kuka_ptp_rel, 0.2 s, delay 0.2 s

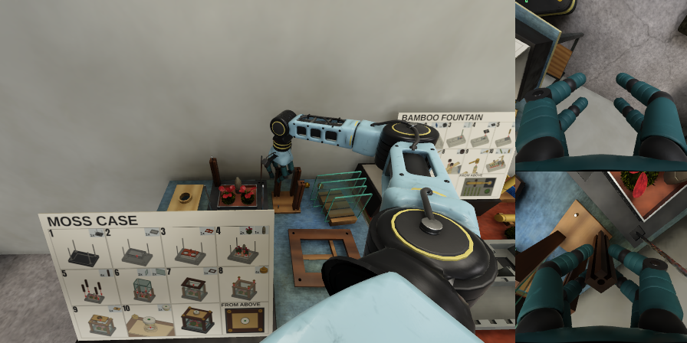R joints 75 73 -86 88 86 -79 7, 472 -439 134, 0 0 -100, 99 14 0, 17, tips 19 -17 131, 19 16 131, -19 16 131, -19 -17 131. L joints 122 76 -120 104 -83 89 110, 444 393 252, 1 0 -100, 10 100 0, 36, tips 19 26 131, 19 -26 131, -19 -26 131, -19 26 131. Torso joints 752. Base. Head -39 44. Camera 118 -52 655, 56 -45 -70, -62 -78 0

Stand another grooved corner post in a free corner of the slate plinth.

R: PTP_REL {A1 0.01, A2 0.01, A3 0.03, A4 0.07, A5 -0.02, A6 -0.05, A7 0.06}
R: GRIP(16.6)
